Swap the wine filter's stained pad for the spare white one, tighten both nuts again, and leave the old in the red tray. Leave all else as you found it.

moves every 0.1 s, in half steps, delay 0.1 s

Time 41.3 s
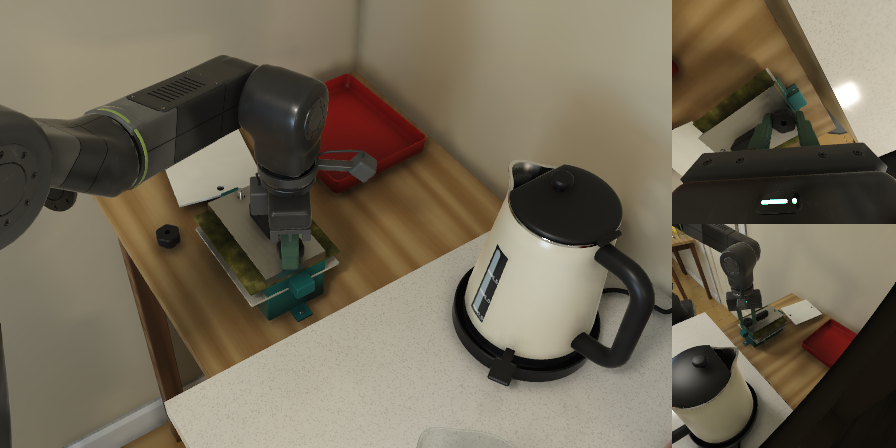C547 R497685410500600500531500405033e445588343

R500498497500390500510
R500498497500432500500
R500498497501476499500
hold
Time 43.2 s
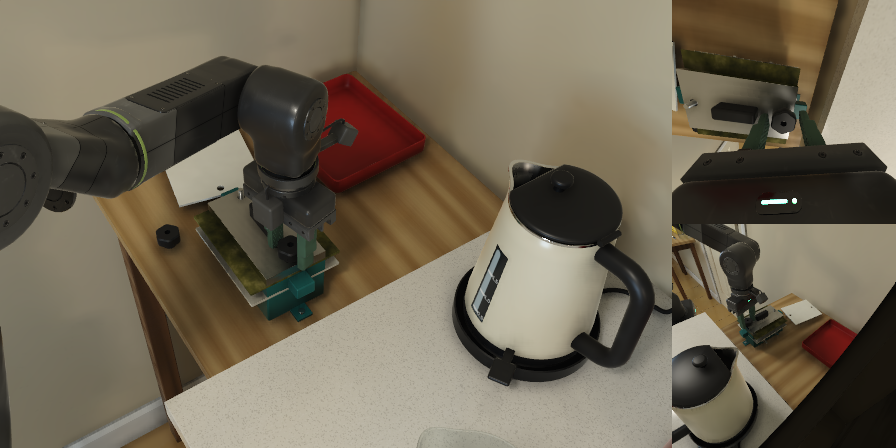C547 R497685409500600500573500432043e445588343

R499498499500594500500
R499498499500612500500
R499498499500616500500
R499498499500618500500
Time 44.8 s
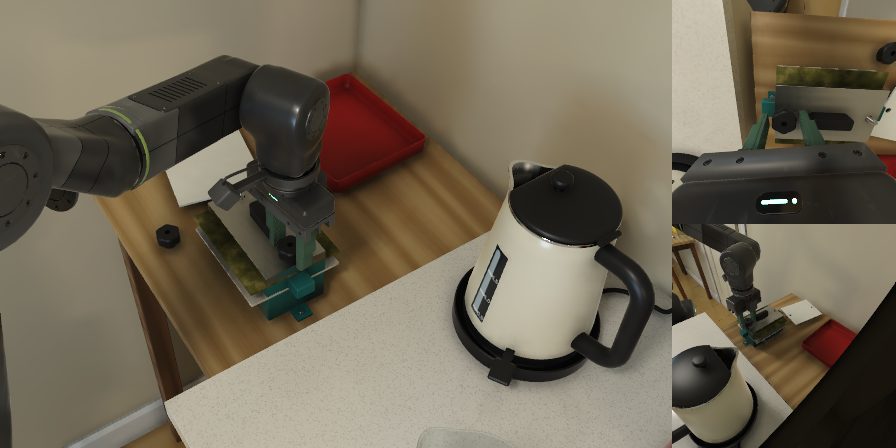C547 R497685410500600500450500586043e445588343

R497498497500618500500
R499498499500618500500
R499500499500618500500
R499500499500618500500
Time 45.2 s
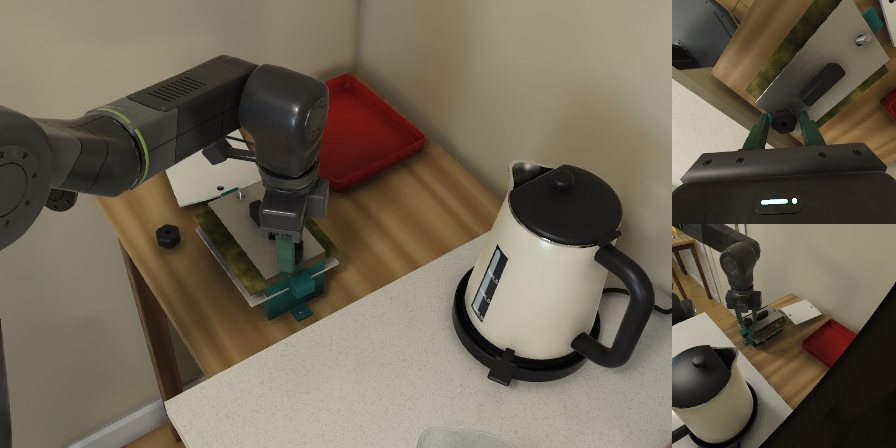C547 R497685410500600500536500593043e445588343

R499498499500618500500
R499498499500616500500
R500498497500616500500
R500498497500618500500
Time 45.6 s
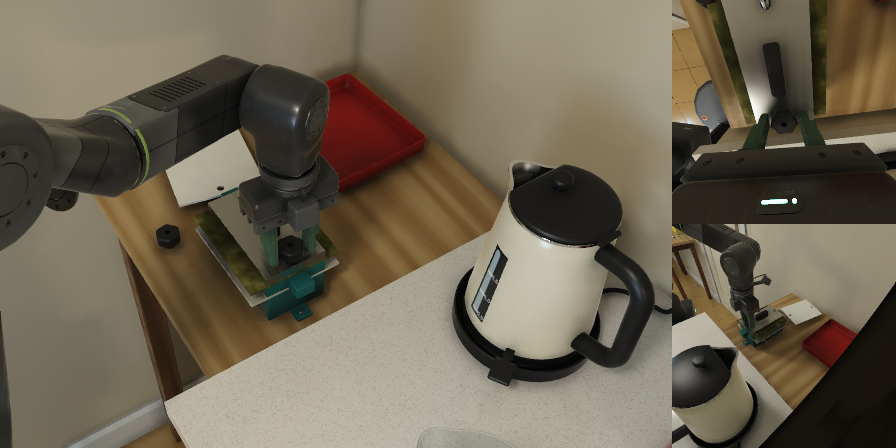C547 R497685410500600500595500532043e445588343

R499498499500610500483
R499498499500568500500
R499498499501524499500
hold
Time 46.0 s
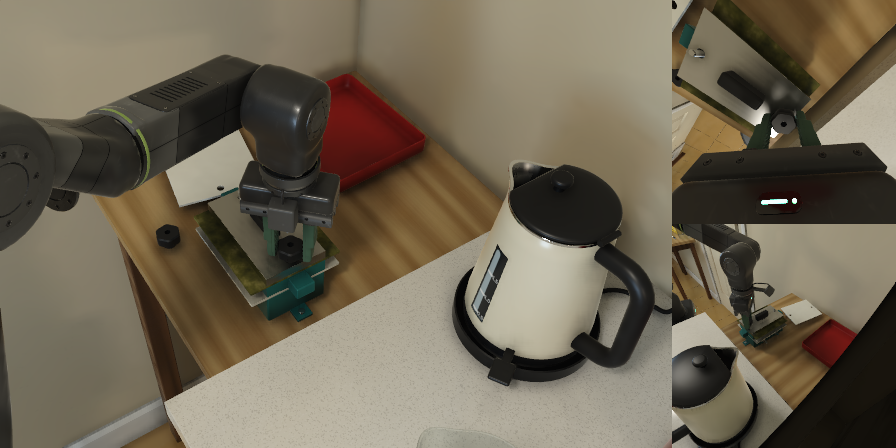C547 R497685410500600500598500480033e445588343

hold
hold
R499498499499450499492
R499498499499402499500
R499498499501384499500
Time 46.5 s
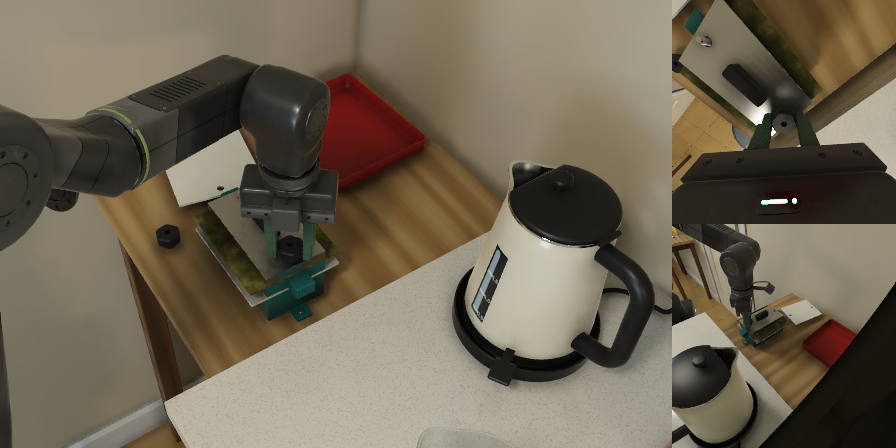C547 R497685410500600500599500516033e445588343

R500498497501382499500
R500498497501382499500
R499498499501384499500
R499498499501382499500
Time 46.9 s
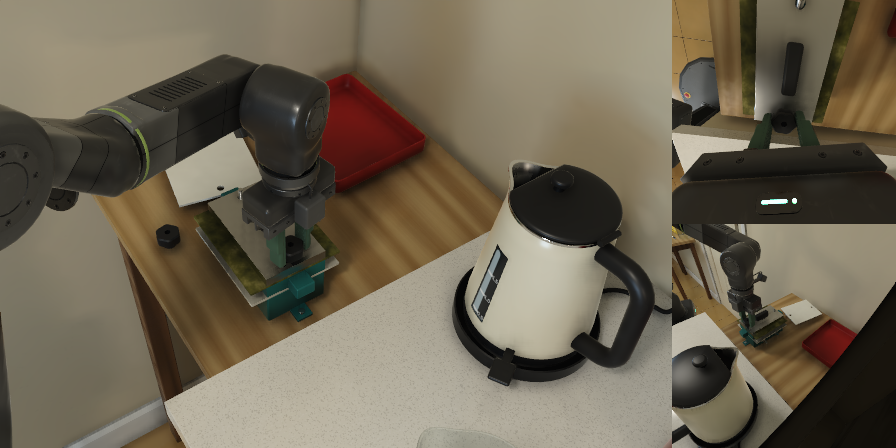C547 R497685410500600500551500586033e445588343

R499498499501382499500
R499498499501382499500
R499498499503382500500
R499498499501382501500
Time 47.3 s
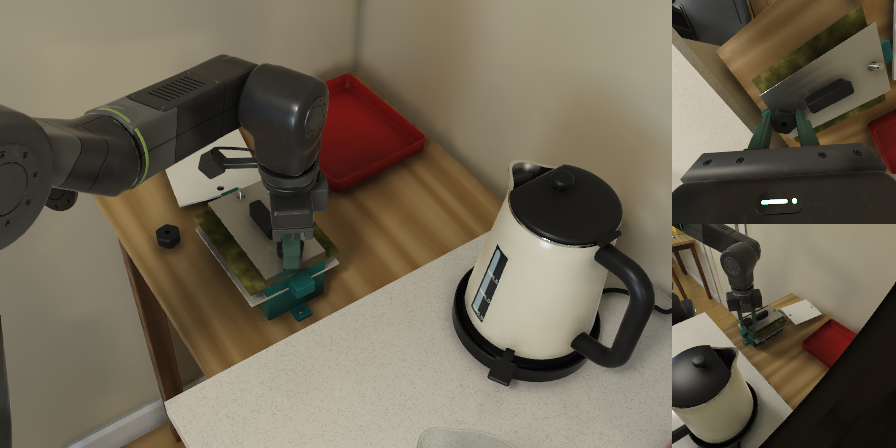C547 R497685410500600500465501594033e445588343

R499498499501382501500
R499498499501384501500
R499498499501384501500
R499498499501382501500
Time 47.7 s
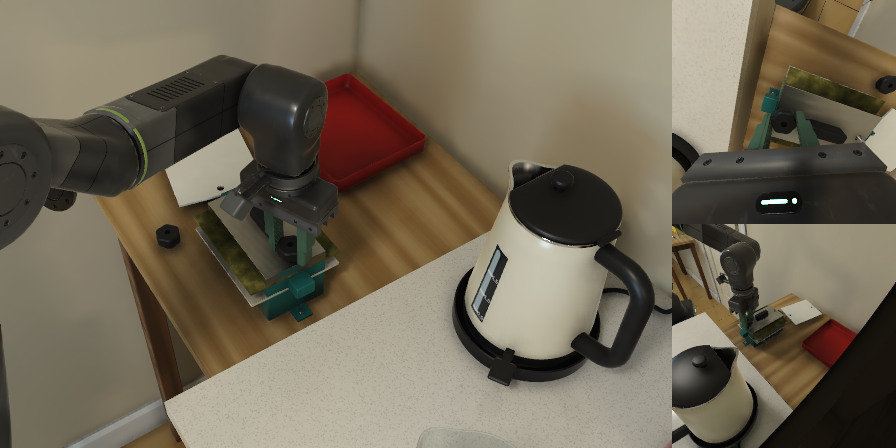C547 R497685410501600500406501533033e445588343

R499498499501382501500
R499498499501382501500
R499498499499382501500
R499498499499382501500
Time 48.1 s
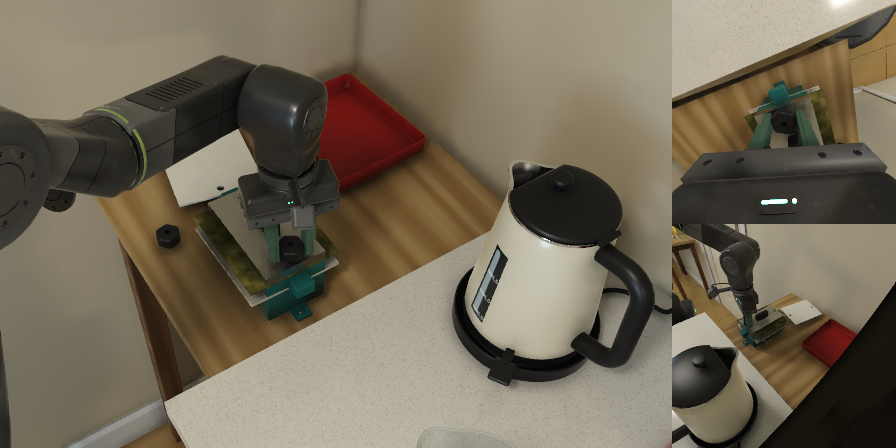C547 R497685410501600500415501447033e445588343

R499498499499382501500
R499498499499382501500
R499498499499382501500
R499498499499382501500
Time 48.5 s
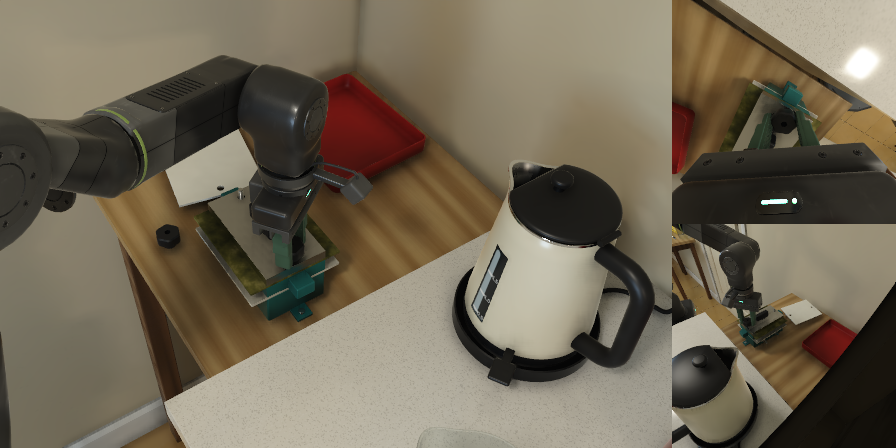C547 R497685410500600501487501401033e445588343

R499498499500384500500
R499498499499384499500
R499498499499390499510
R499498499499430499500
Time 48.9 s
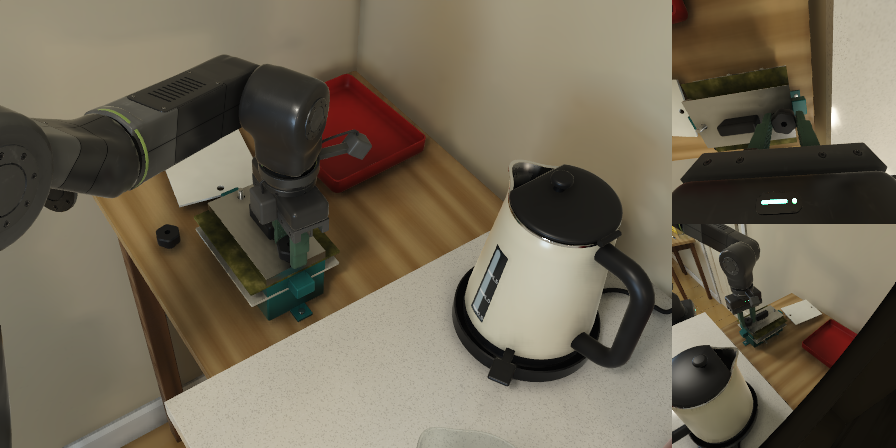C547 R497685410500600501567501426033e445588343

hold
hold
R497498497500508500500
R498498496500548500500
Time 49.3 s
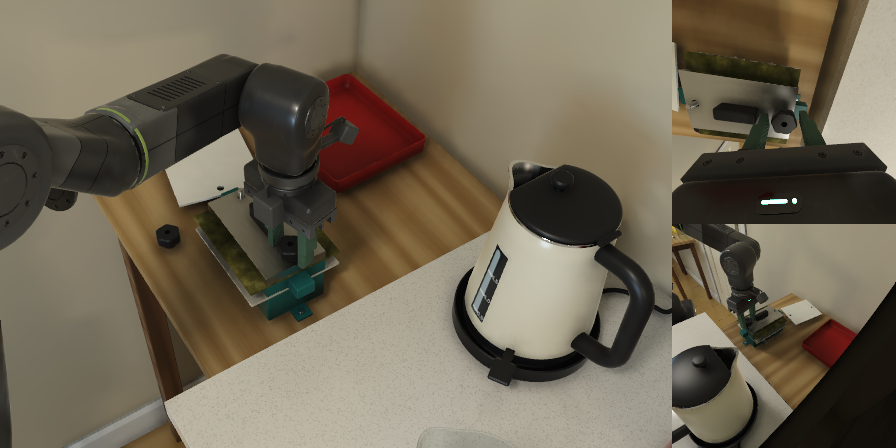C547 R497685410500600500573500432043e445588343

R500498497500594500500
R499500499500614500500
R499500499500616500500
R499498499500618500500
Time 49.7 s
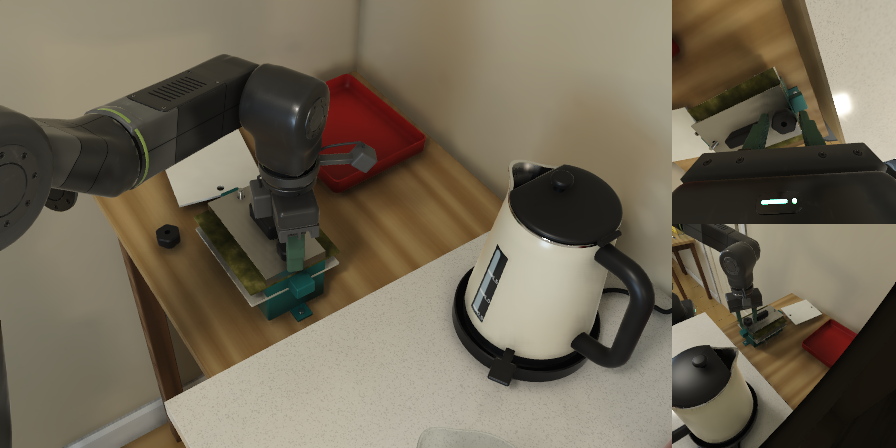C547 R497685410500600500504500400043e445588343

R499498499500618500500
R499498499500618500500
R497498497500618500500
R499498499500616500500
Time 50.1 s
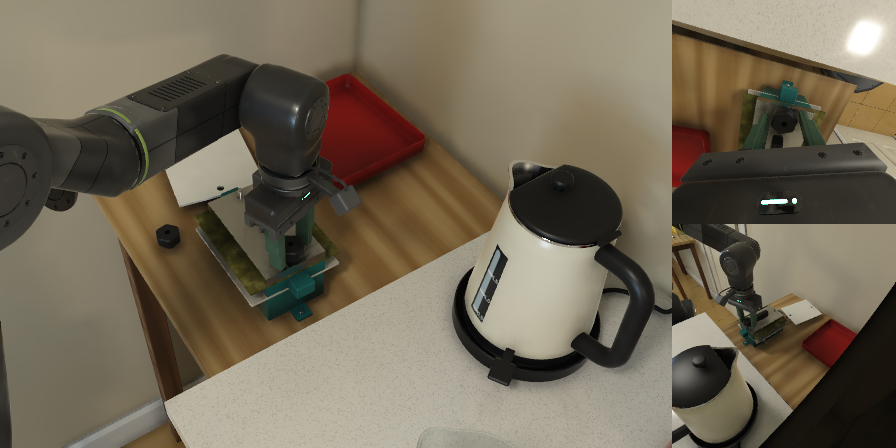C547 R497685410500600500425500434043e445588343

R499498499500616500500
R500500497500618500500
R500498497500618500500
R499498499500618500500
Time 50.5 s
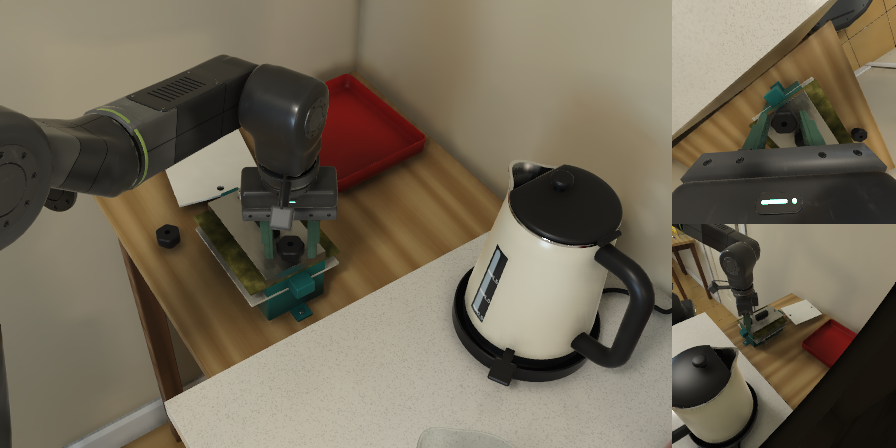C547 R497685410500600500401500516043e445588343

R499498499500618500500
R497498497500618500500
R499498499500618500500
R499498499500616500500
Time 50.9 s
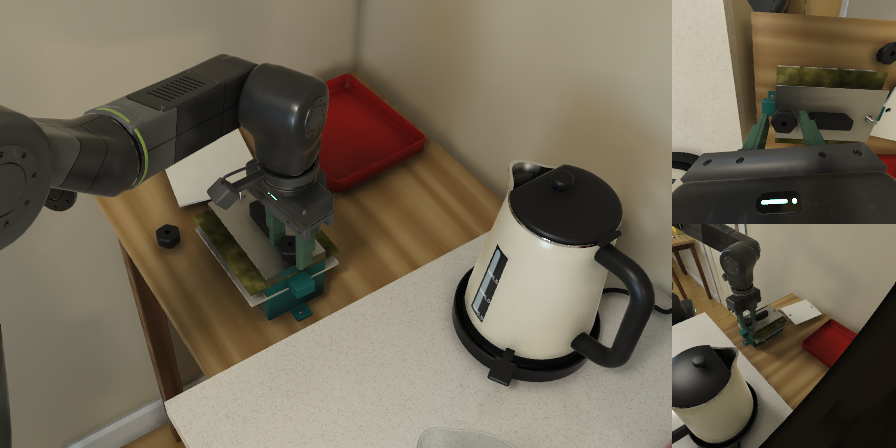C547 R497685410500600500450500587043e445588343

R499500499500616500500
R497500497500618500500
R499498499500618500500
R499498499501618499500
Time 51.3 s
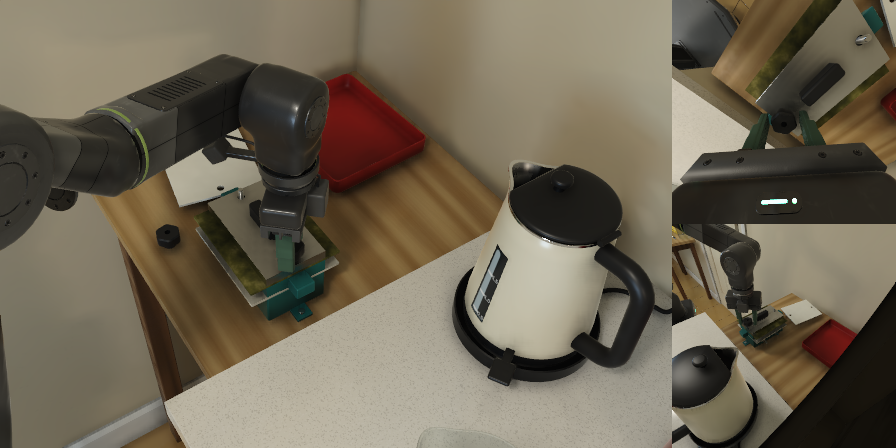C547 R497685410500600500535500594043e445588343

R500498497501618499500
R497498497500616500500
R499498499500616500500
R499498499500618500500
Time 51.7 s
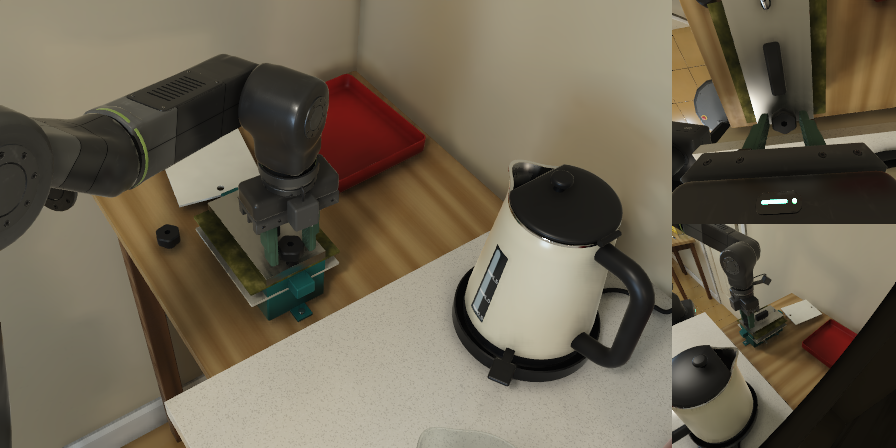C547 R497685410500600500595500532043e445588343

R499498499501610499483
R499498499501568499500
R499498499500524500500
hold
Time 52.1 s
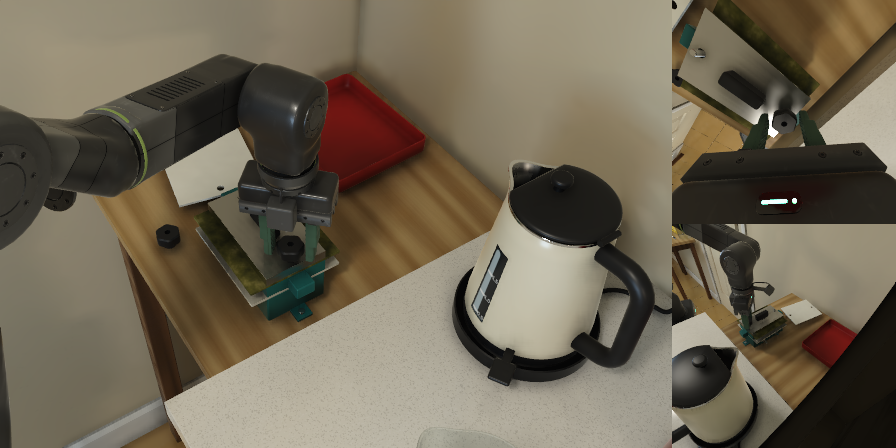C547 R497685410500600500598500480043e445588343

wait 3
R497500497500500500492
hold
hold
R500500497500450500500
R500500497500402500500
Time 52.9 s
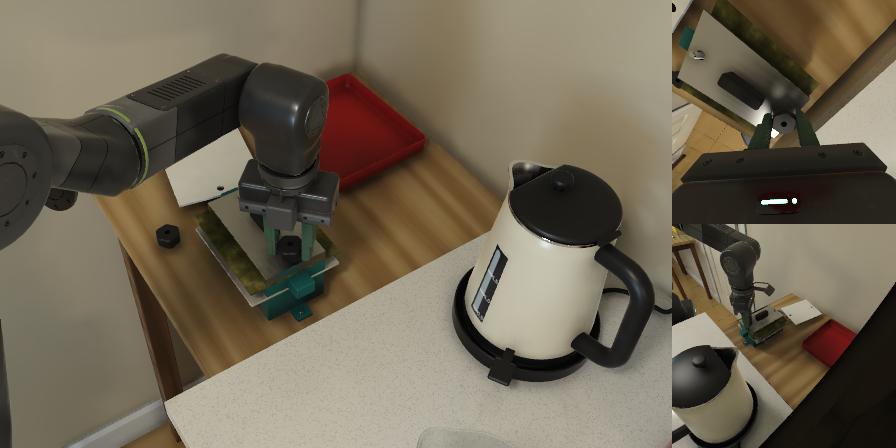C547 R497685410500600500600500494033e445588343

R500500497500384500500
R499500499500384500500
R499500499500382500500
R500500497500382500500
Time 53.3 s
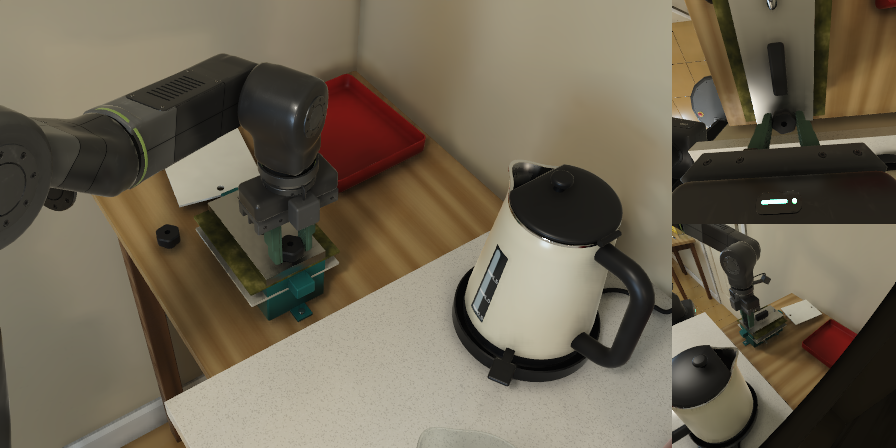C547 R497685410500600500568500573033e445588343

R500500497500382500500
R500500497500382500500
R500500497500382500500
R499500499500384500500
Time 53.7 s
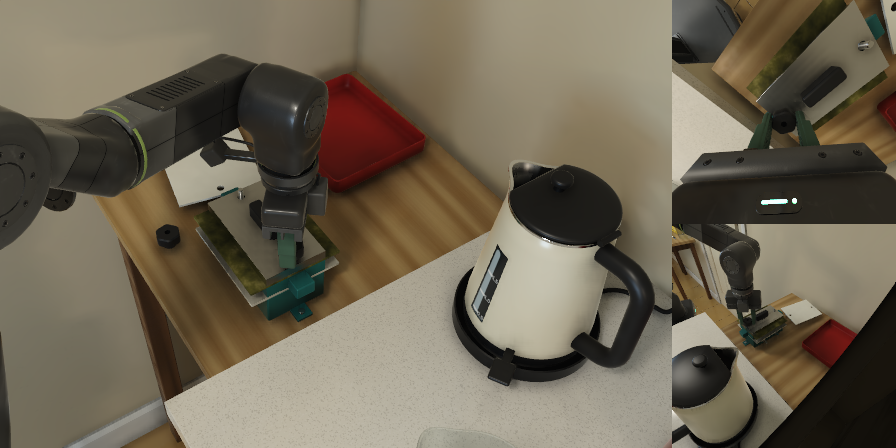C547 R497685410500600500486500599033e445588343

R499500499500384500500
R499498499500382500500
R499498499500382500500
R499498499500382500500
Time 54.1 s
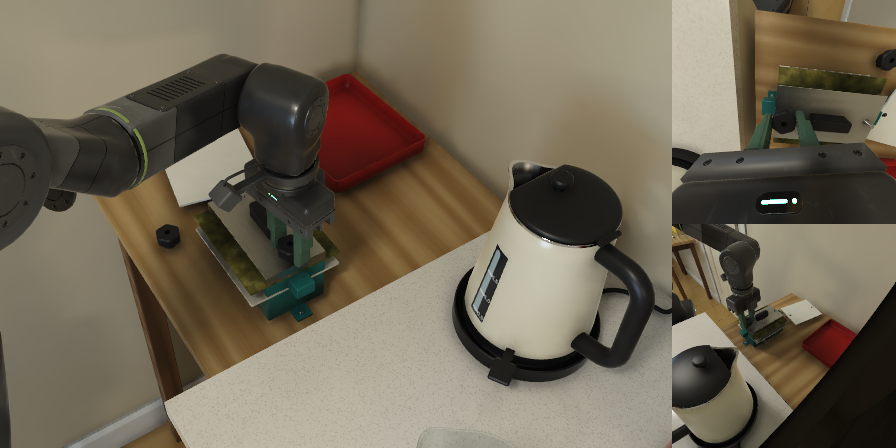C547 R497684410500600500415500553033e445588343

R499498499500382500500
R499498499500382500500
R499498499500382500500
R499498499500382500500
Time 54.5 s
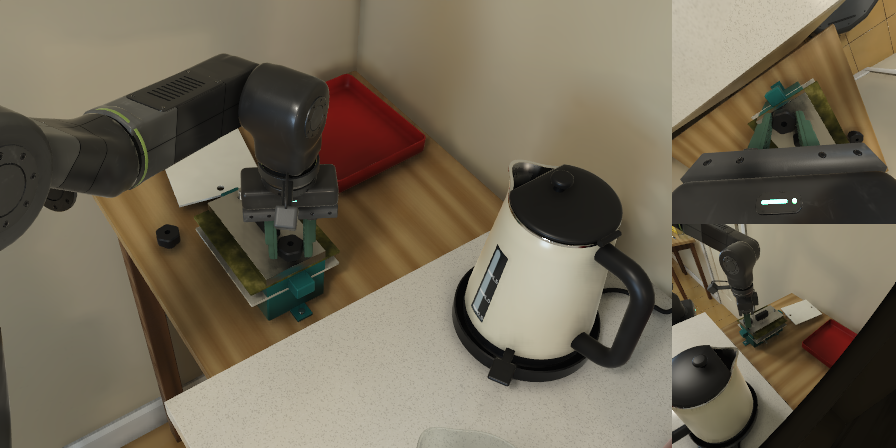C547 R497684410500600500406500467033e445588343

R499498499500382500500
R499498499500382500500
R499498499500382500500
R499498499500384500500
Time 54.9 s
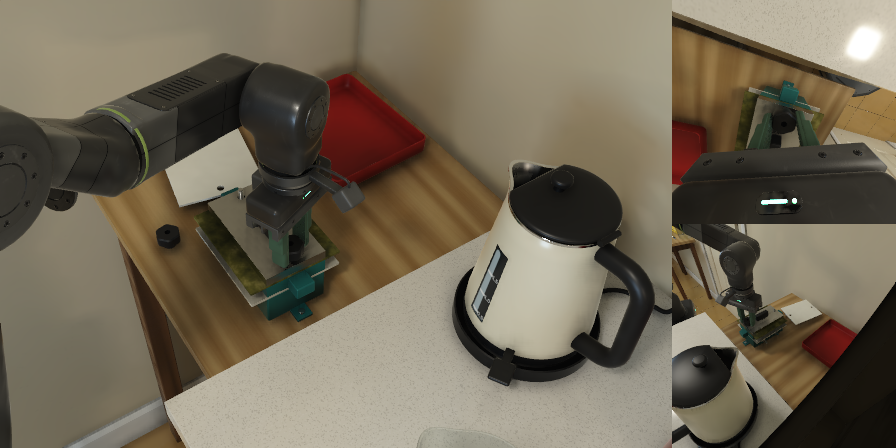C547 R497684410500600500466500406033e445588343

R499498499500384500500
R499498499500382500500
R499498499500382500500
R497498497500390500510
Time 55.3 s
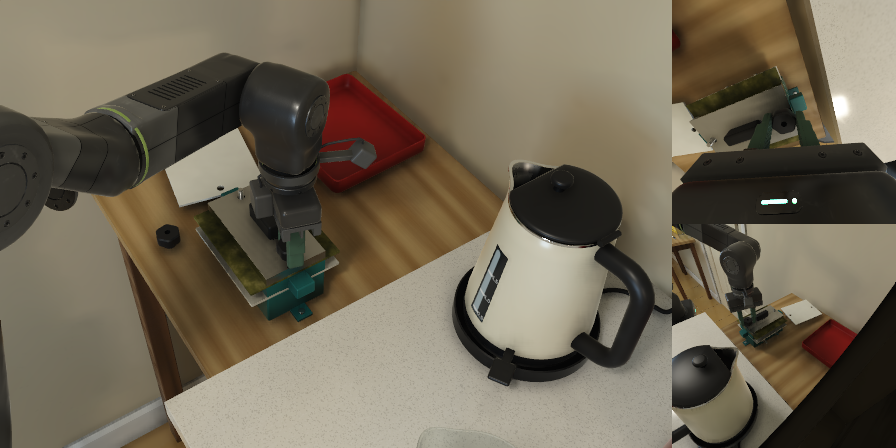C547 R497684410500600500551500414033e445588343

R497498497500432500500
R497498497500476500500
hold
R499500499500508500500
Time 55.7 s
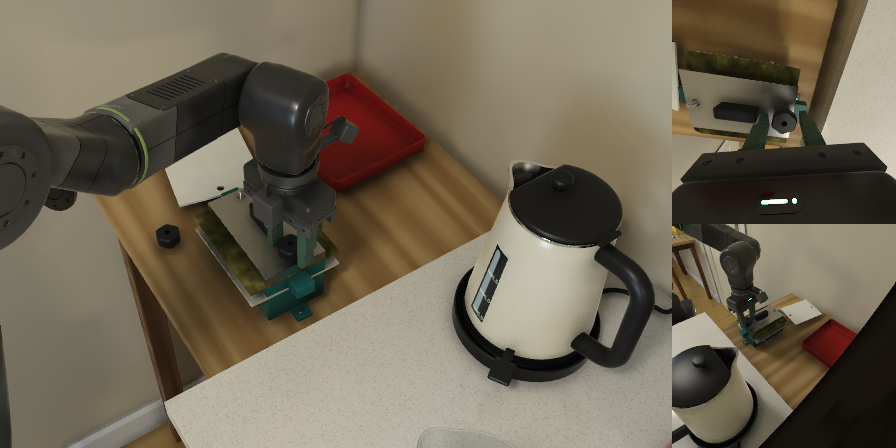C547 R497684410500600500575500433043e445588343

R499500499500548500500
R500498497500594500500
R500498497500614500500
R499498499500616500500
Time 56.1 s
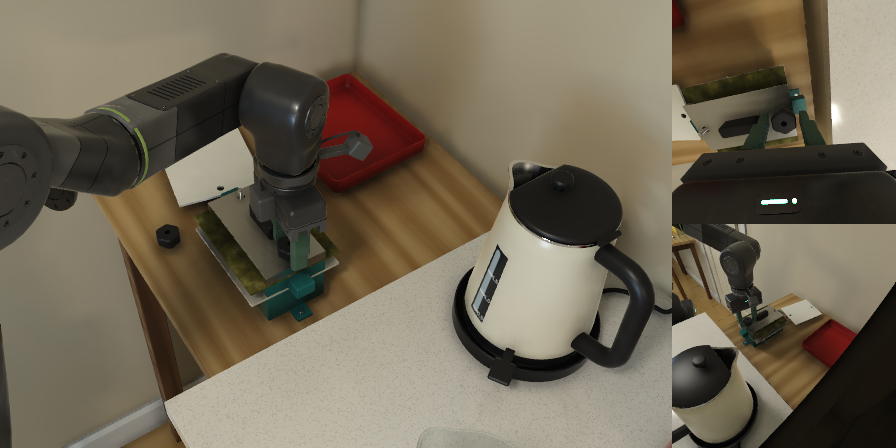C547 R497684410500600500526500403043e445588343

R499498499500618500500
R499498499501618499500
R499498499500618500500
R499498499500618500500
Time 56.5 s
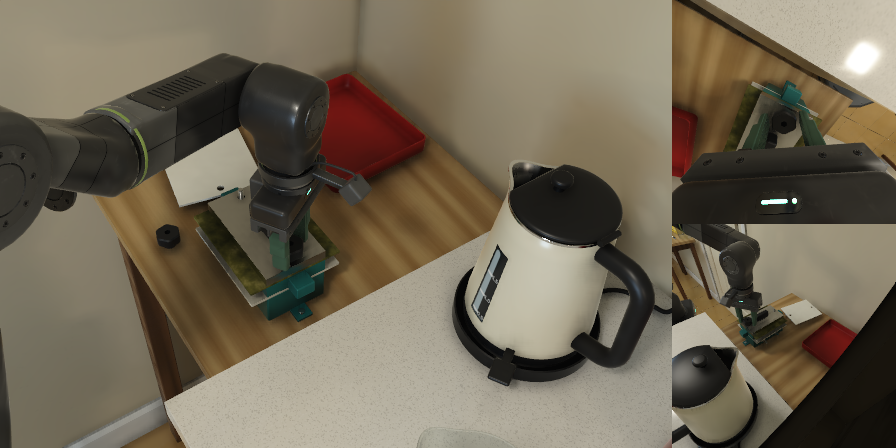C547 R497684410500600500441500419043e445588343

R499500499500618500500
R499500499500616500500
R499498499500616500500
R499498499500618500500
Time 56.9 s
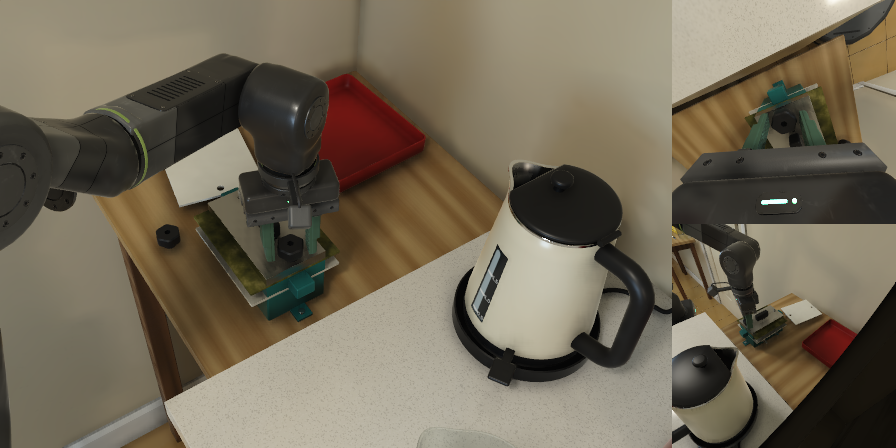C547 R497684410500600500400500494043e445588343

R497498497500618500500
R500498497500618500500
R500498497500618500500
R499500499500616500500
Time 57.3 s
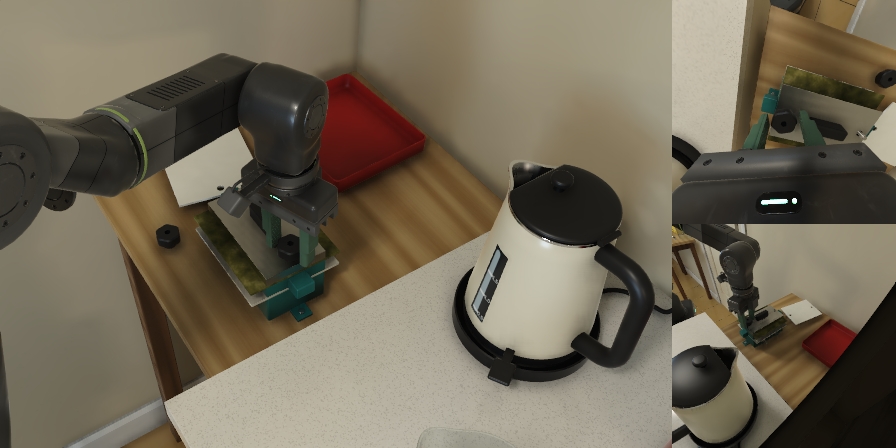C547 R497684410500600500432500574043e445588343

R499500499500616500500
R499498499500618500500
R499498499500618500500
R497498497500618500500
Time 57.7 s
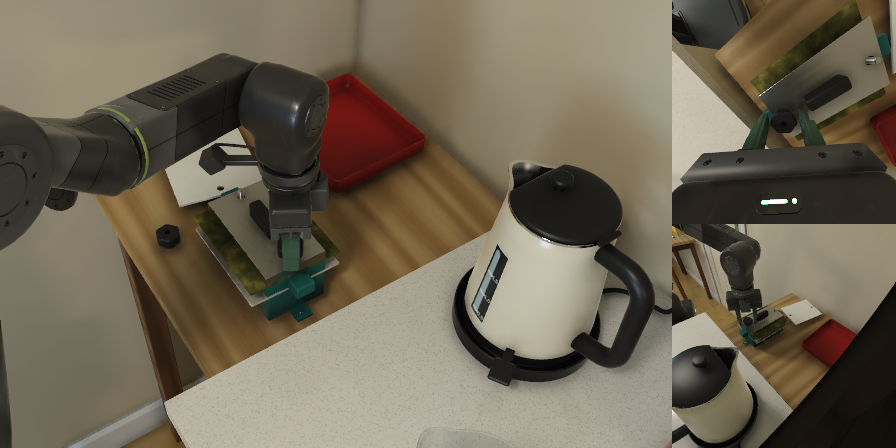C547 R497684410500600500514500599043e445588343

R497498497500618500500
R499498499501618499500
R499498499501616499500
R499498499500616500500
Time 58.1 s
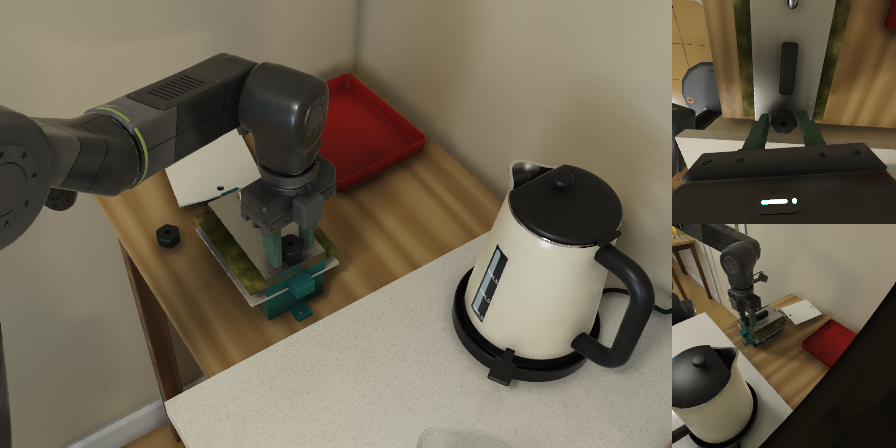C547 R497684410500600500585500552043e445588343

R500498497500618500500
R500500497500610500483
R499498499501568499500
R499498499501524499500
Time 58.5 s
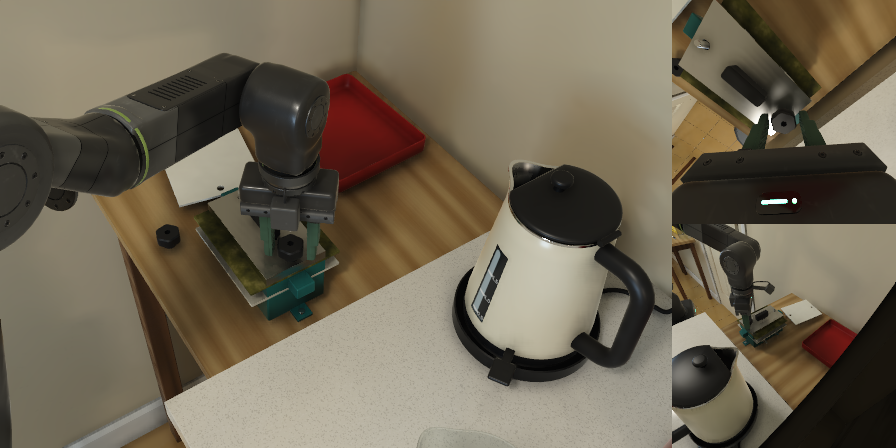C547 R497684410500600500598500481043e445588343

R499498499500504500500
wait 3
R499498499500500500492
hold
hold
R499498499500450500500
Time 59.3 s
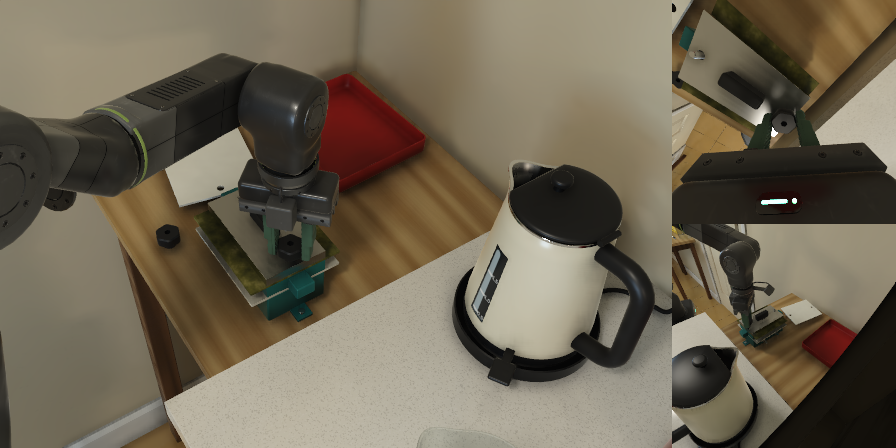C547 R497684410500600500598500479033e445588343

R499498499500400500500
R499498499500384500500
R499498499500384500500
R499498499500382500500
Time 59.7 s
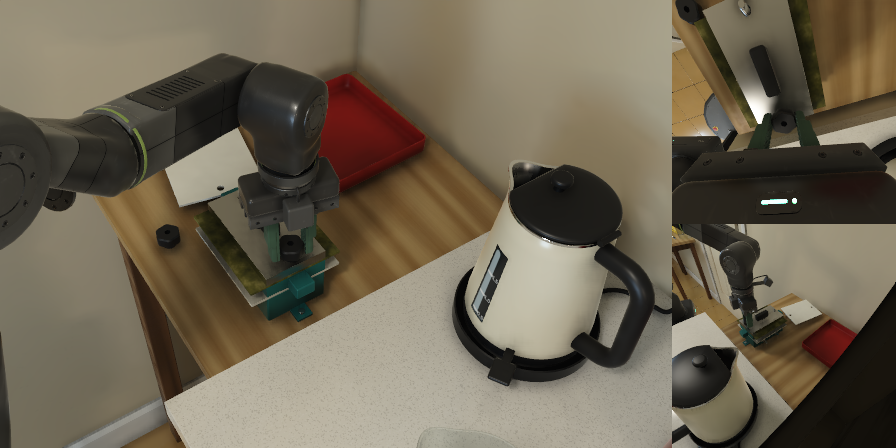C547 R497684410500600500583500556033e445588343

R499498499500382500500
R499498499500382500500
R499498499500382500500
R499498499500382500500
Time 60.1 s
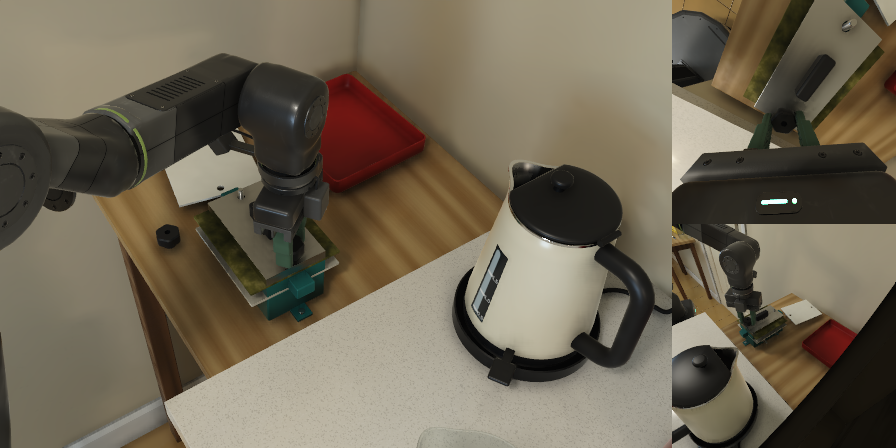C547 R497684410500600500508499600033e445588343

R499498499500382500500
R499498499500384500500
R499498499500384500500
R499498499500382500500
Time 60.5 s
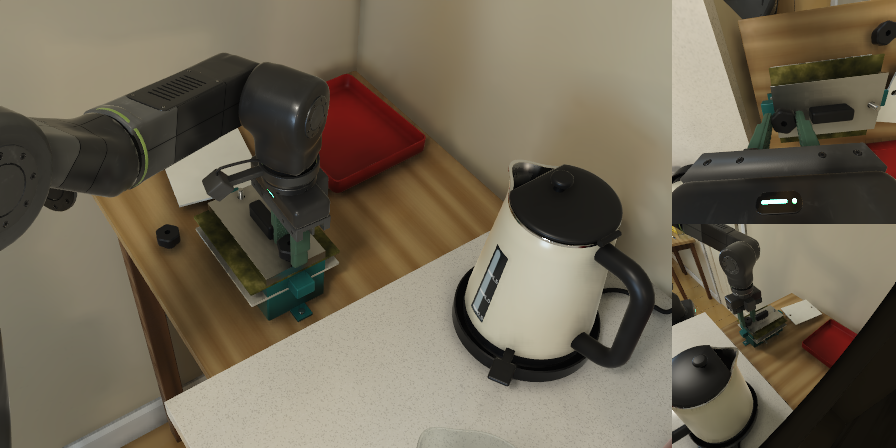C547 R497684410500600500429500570033e445588343

R499498499500382500500
R499498499500382500500
R499498499500382500500
R499498499501382499500
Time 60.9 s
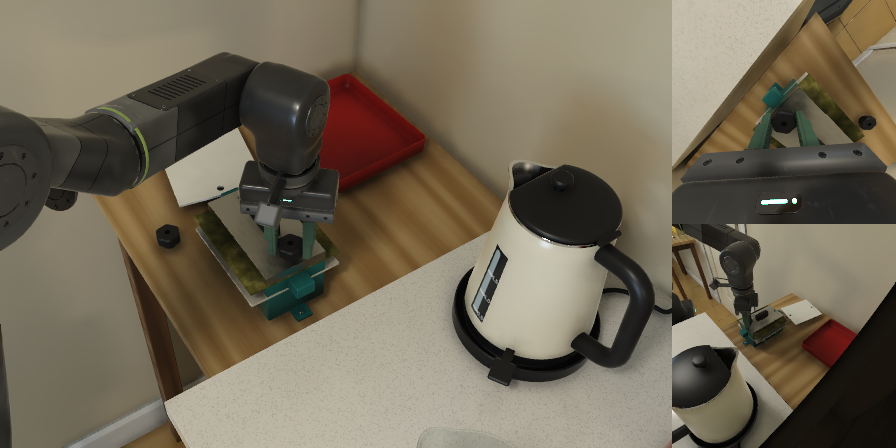C547 R497684410500600500401500489033e445588343

R499498499501382499500
R499498499500382500500
R499498499501382499500
R499498499501382499500
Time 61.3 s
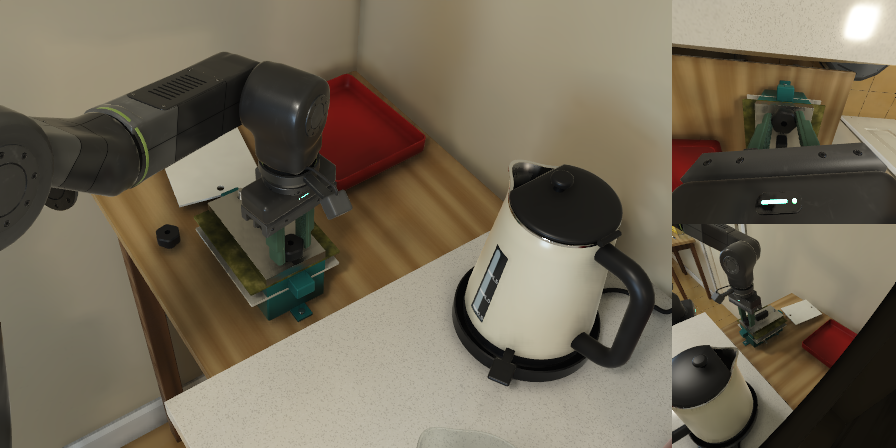C547 R497684410500600500446500416033e445588343

R499498499500382500500
R499498499500384500500
R499498499501384499500
R499498499500382500500
